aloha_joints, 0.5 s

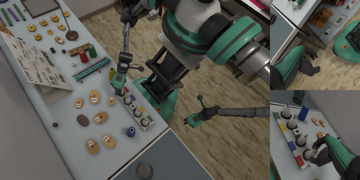R joints 16 33 -45 116 19 -66 24, 398 -50 843, -1 0 -100, 86 50 -1, 32, tips 14 22 125, 24 69 126, 7 69 126, -10 43 56, -22 42 51. L joints -35 93 -41 119 164 23 -88, 118 364 716, -33 7 -94, -91 24 33, 30, tips 15 -24 124, 24 -69 125, 7 -69 126, -10 -40 66, -22 -39 59. Torso joints 330. Base. Camera 617 266 1698, -31 -28 -91, -78 62 7
[-0.616, 1.622, -0.721, 2.081, 2.863, 0.407, -1.528, 0.32, 0.015, -0.024, 0.124, 0.024, -0.069, 0.125, 0.007, -0.069, 0.126, -0.010, -0.040, 0.066, -0.022, -0.039, 0.059, 0.272, 0.577, -0.785, 2.033, 0.332, -1.146, 0.410, 0.33, 0.014, 0.022, 0.125, 0.024, 0.069, 0.126, 0.007, 0.069, 0.126, -0.010, 0.043, 0.056, -0.022, 0.042, 0.051, 0.330, 0.000, 0.000, 0.000]

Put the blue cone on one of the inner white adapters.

[-0.616, 1.622, -0.721, 2.081, 2.864, 0.407, -1.529, 0.32, 0.015, -0.024, 0.124, 0.024, -0.069, 0.125, 0.007, -0.069, 0.125, -0.010, -0.040, 0.066, -0.022, -0.039, 0.059, 0.499, 0.390, -0.834, 1.950, 0.438, -1.309, 0.308, 0.64, 0.015, 0.009, 0.125, 0.024, 0.085, 0.126, 0.006, 0.085, 0.126, -0.010, 0.042, 0.063, -0.021, 0.040, 0.056, 0.330, 0.000, 0.000, 0.000]
